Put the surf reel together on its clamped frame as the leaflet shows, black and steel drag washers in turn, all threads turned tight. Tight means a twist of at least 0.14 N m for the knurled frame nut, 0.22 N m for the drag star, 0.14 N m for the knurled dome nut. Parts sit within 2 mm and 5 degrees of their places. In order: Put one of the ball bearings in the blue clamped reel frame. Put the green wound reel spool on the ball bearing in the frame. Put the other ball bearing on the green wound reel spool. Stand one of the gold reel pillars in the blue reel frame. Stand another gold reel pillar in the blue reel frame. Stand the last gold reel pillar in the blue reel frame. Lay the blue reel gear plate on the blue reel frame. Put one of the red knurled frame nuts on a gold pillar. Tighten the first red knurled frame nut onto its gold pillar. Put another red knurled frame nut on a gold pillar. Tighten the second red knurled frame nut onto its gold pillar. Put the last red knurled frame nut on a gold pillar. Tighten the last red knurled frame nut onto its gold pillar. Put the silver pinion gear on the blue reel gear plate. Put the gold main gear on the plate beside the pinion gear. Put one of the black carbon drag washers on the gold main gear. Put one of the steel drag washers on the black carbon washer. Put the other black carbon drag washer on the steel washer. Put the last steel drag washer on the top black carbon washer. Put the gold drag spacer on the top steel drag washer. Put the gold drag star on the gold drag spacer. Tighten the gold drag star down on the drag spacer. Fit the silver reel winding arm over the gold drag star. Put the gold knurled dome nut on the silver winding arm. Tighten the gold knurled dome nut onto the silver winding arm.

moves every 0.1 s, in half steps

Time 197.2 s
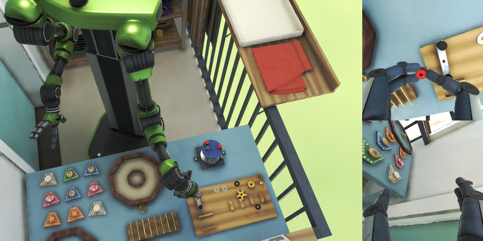C564 R355883408479514403471405492126t500425646i512574647m488574647e370853546 L525904351499600500599501485009t500513629i512487631m488487630e479870432

L569452610503448503500
L571454612503448503500
L571458612501448501500
L572458613500448503500
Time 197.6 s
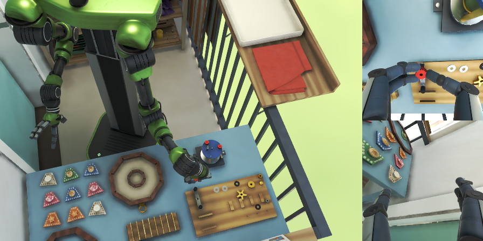C564 R355883408479514403471405492126t500425646i512574647m488574647e370853546 L536896368497600499599503513009t500513629i512487631m488487630e481871436

L572460613500448503500
L572462613500448503500
L569468610501450501500
L563476602501454501500
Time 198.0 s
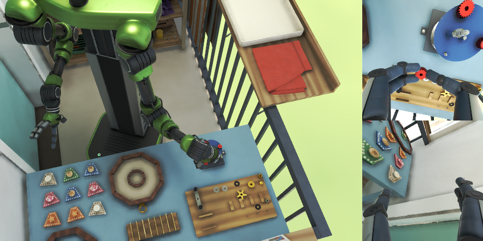C564 R355883408479514403471405492126t500425646i512574647m488574647e370853546 L547890386496600497592505540009t500513629i512487631m488487630e484871439

L545498575501466501500
L527516544
L512524519
L505520507
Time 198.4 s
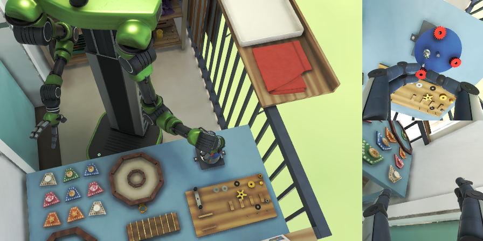C564 R355883408479514403471405492126t500425646i512574647m488574647e370853546 L553890395495600497585505553009t500513629i512487631m488487630e485872441

hold
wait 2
L499502501
hold
hold
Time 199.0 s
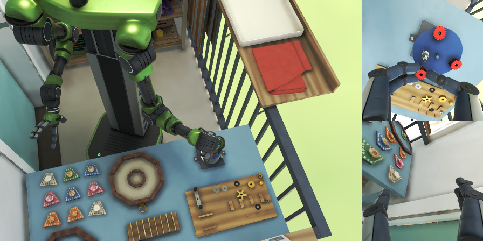C564 R355883408479514403471405492126t500425646i512574647m488574647e370853546 L553892395496600497585505553009t500513629i512487631m488487630e485872442

L499504501
L499510501
L499514501501500499500
L500516503
L501516501
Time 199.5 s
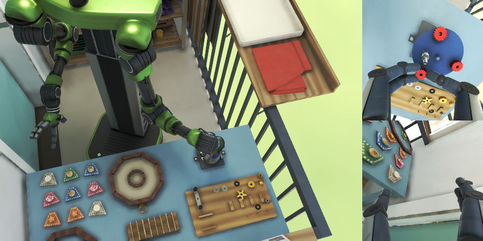C564 R355883408479514403471405492126t500425646i512574647m488574647e370853546 L553893396496600498585505553009t500513629i512487631m488487630e484872442

L501516501501500499500
L499516501
L499514501
L500502500
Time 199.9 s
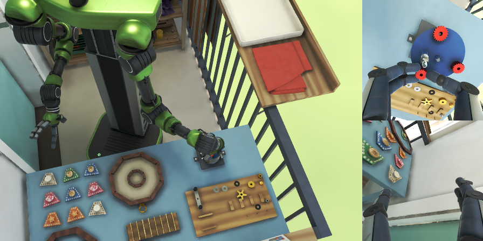C564 R354883408479514403471405492126t500425646i512574647m488574647e370852546 L553895396497600498585504553009t500513629i512488630m488488630e484872443

L500498500
hold
hold
hold
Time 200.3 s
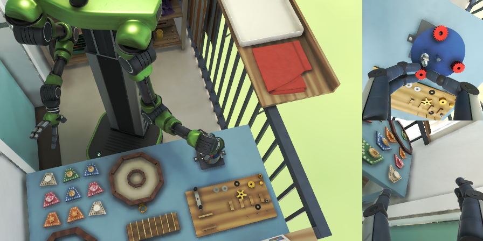C564 R355883408479514403471405492126t500425646i512574647m488574647e370853546 L554895396496600499585504553009t500513629i512488630m488488630e484872442

hold
hold
L499506501
L499510501499498499500
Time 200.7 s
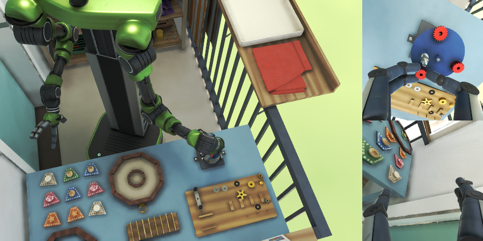C564 R355883408479514403471405492126t500425646i512574647m488574647e370853546 L554894396497600499585504553009t500513629i512488630m488488630e484872442

hold
L499510501
hold
L499504501
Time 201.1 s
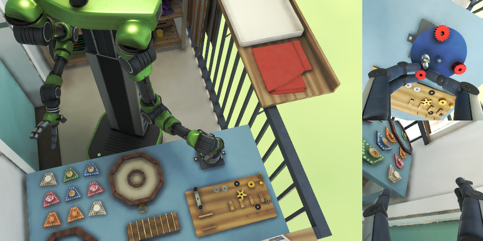C564 R355883408479514403471405492126t500425646i512574647m488574647e370853546 L554896395497600498584504554009t500513629i512488630m488487630e483872443

L499500501
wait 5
Lt500498499i500502499m500503498
Lt500499500i500501500m500501500
Lt500501500i500499500m500499500
Lt500502500i500498500m500498500
Lt500504500i500496500m500496500
Lt500505500i500495500m500496500
